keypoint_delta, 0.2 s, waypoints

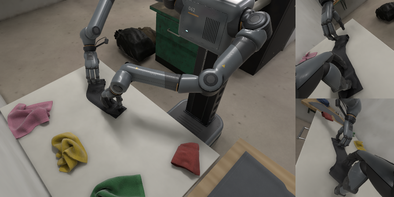R -278 777 866, 2 100 -8, 11 -8 -99, 73, tips 17 2 124, 28 91 125, 6 91 125, -17 91 121. L -164 806 692, 11 99 -8, 81 -14 -58, 34, tips 17 -21 124, 26 -72 124, 6 -72 125, -15 -73 121. Base. Camera 953, 0 74 67, 100 0 0

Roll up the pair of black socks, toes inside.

R502500482499500510500502497t500495500i501505500m500504500r499504500 L500501500504499497497501502t500500500i500499501m500500500r500499500 B500500500
